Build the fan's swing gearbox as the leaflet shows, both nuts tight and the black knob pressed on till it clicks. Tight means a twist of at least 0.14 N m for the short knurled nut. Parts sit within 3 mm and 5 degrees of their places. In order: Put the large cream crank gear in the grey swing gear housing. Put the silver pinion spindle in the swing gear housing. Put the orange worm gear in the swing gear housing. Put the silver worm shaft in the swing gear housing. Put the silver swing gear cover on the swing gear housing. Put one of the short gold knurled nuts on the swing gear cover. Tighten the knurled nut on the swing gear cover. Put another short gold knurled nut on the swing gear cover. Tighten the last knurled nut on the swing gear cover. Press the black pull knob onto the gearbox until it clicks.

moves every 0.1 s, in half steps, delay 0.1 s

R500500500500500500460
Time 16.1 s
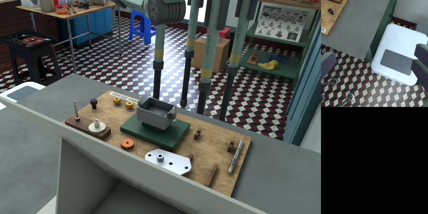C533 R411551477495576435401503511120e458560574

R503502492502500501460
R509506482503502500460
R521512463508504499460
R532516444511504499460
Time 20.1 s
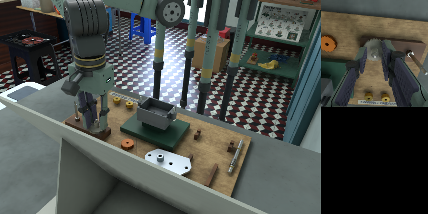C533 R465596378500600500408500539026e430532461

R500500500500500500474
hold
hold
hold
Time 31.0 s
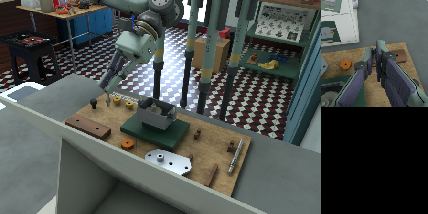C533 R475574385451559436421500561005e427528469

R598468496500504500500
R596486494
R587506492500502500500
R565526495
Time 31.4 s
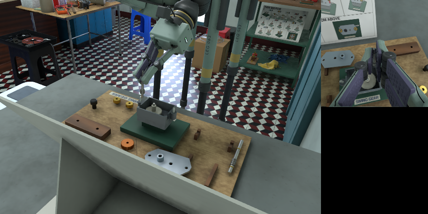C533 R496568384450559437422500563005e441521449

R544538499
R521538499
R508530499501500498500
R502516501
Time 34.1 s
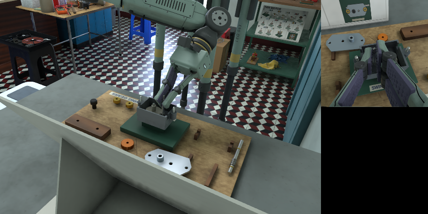C533 R507583384449559437423501563008e451527435

hold
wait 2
R502496501
R502490504
R503482505
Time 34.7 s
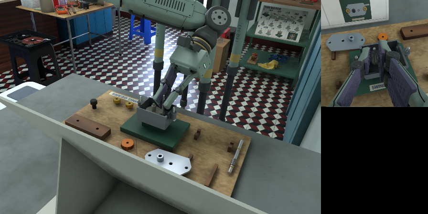C533 R507583384450560437423501563013e450527436

R503478505499500502529
R498476499
R491474493
R476464481504502498500
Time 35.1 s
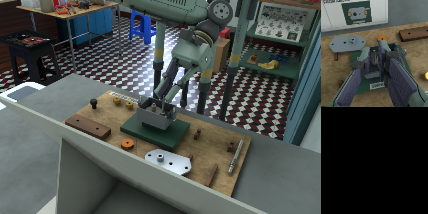C533 R507578384449559437422501563013e451525436

R462456470508502493500
R451460459517502485500
R443474455529502477500
R442506454540504465500
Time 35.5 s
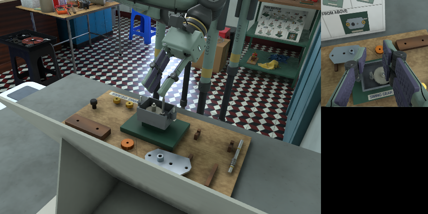C533 R500570379452565442423500564033e444523443

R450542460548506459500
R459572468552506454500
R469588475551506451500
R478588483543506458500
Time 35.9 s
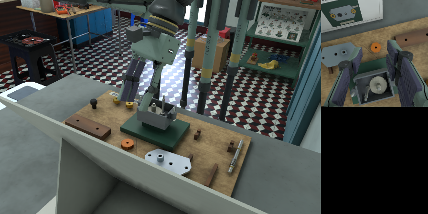C533 R489577370473592471426500567042e438534446

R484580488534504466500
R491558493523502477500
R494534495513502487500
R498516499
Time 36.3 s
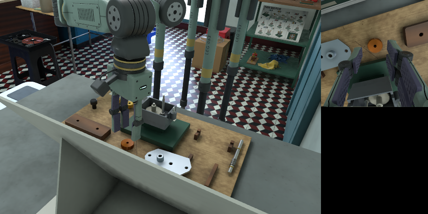C533 R486593367498600498428500570042e438548443

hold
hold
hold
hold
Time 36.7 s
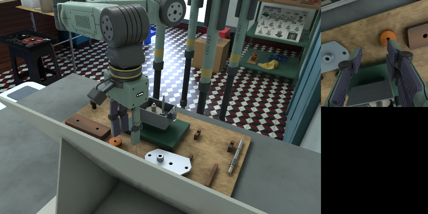C533 R485596367500600500429500570042e438549443

R497498500500508500500
R494498501500520500500
R490496500500536500500
R487496500500550500500
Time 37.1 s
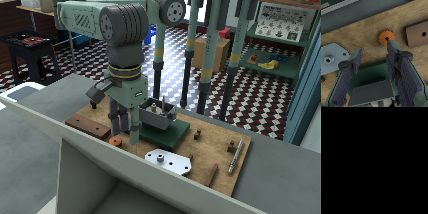C533 R485595367500600500434500575042e438549443

R483494502500564500500e495500506
R482494504500576500500e494500508
R480496502500580500500e494500508
R482496504500576500500e495496506
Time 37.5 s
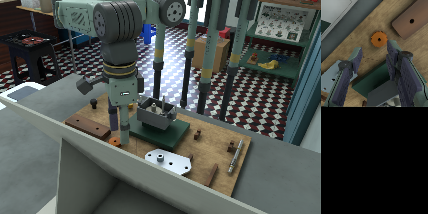C533 R482594367500600500473500596042e436549444

R485500503500564500500e495498506
R486504502500554500500e496500505
R492510501500536500500e498500503
R494510501500520500500
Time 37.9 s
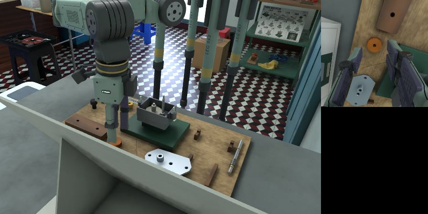C533 R478594368500600500521500598042e435548446

R497504500500508500500
hold
hold
R503512500
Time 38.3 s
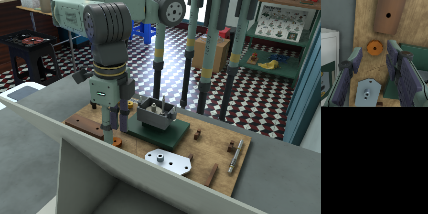C533 R477595368500600500531500595042e435548447

R503524500
R502526501
R500520500
R500510500
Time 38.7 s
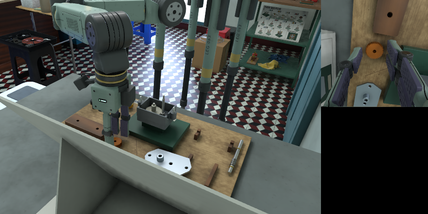C533 R478600368500600500530500595042e435550447

hold
R500500500
R500500500500500500460
R500500500500500500460
R500500500500500500460
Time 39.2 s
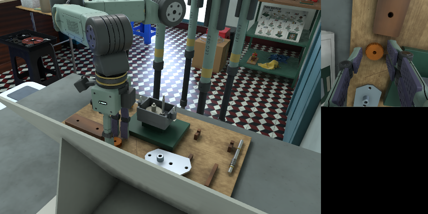C533 R478600368500600500530500595041e435551447

R500500500500500500461
hold
hold
hold
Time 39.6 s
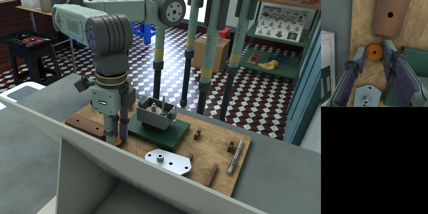C533 R478600368500600500530500595029e435551447

hold
R500496500
R500490500
R504482501
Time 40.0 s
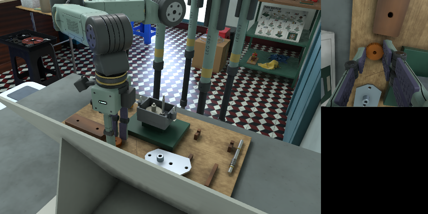C533 R478600368500600500530500595028e435551447

R508474503
R515458507500498500500
R520440510e507444501
R526426513500498500500e510426503
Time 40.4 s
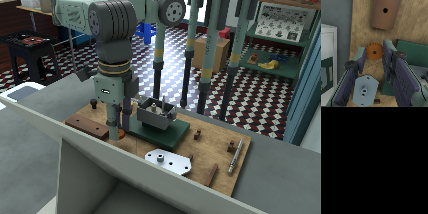C533 R480593369500600500530500596028e435548446

R532418518501496498500e515416507
R543426523501496498500e518430504
R553436526
R564454532500498500500
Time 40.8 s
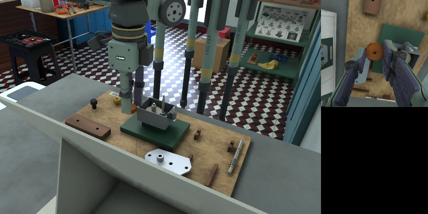C533 R488577373500600500528500596028e438531448

R571466536500496500500
R567482535
R555494528
R536502518
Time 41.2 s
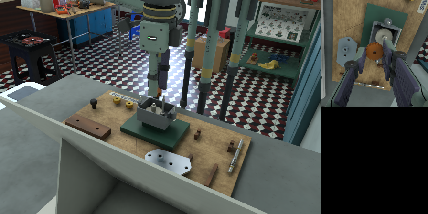C533 R502571380499600499526501597028e441525446

R521504509501498498500
hold
R502502501
hold
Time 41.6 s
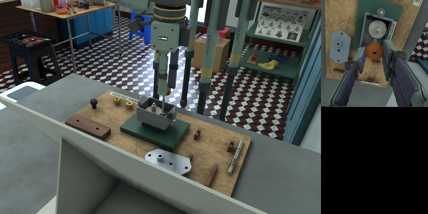C533 R506571382500600500525500597028e442525445

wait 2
R500504500
R500508500
R500510500
R500510500
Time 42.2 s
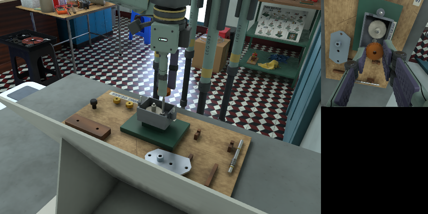C533 R506572382500600500525500597028e442525445

R500510500
R500510500
R500510500
R500510500
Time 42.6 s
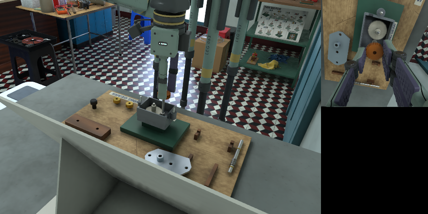C533 R506574382500600500525500597028e442526445

R500510500
R500510500
R500510500
R502510501
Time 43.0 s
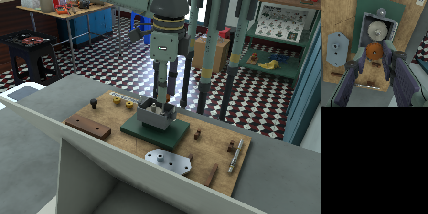C533 R506576382500600500525500597028e441527445

R500510500
R500512500
R500512500e498512496
R500510500
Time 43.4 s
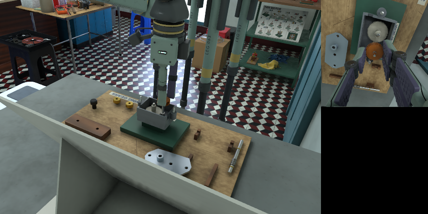C533 R506579382500600500525500597028e441528445

R500510500
R500510500
R500510500
R500510500
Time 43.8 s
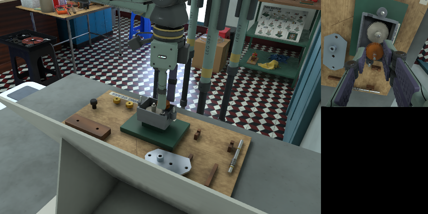C533 R506581382500600500525500597028e441530444

R500510500
R500510500
hold
R500502500
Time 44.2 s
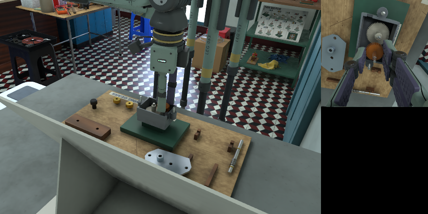C533 R506583382500600500525500597028e440531444

hold
hold
R500500500499500502510
R500500500499500502506
hold
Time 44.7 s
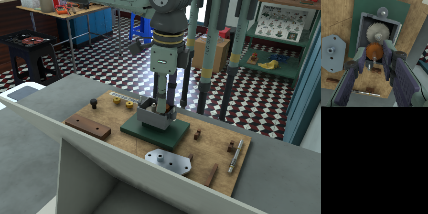C533 R506583382499600499525501597030e440531444

hold
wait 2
R500494500
R500486500
R500474500
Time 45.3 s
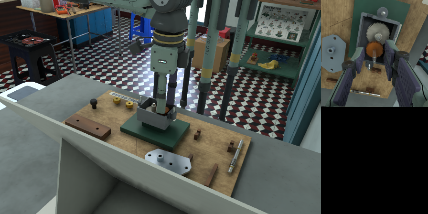C533 R506583382499600499525501597035e441530444

R500468500500500500480
R503470500500494500500
R506474499500486500500
R521472496500472500500
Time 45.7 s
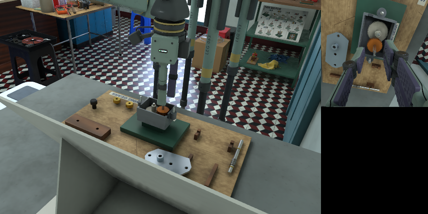C533 R506578382500600499525501597033e441528445

R539472493500458500500
R561484490502448501500
R580498486502442501500e549514444
R591518485500438500500
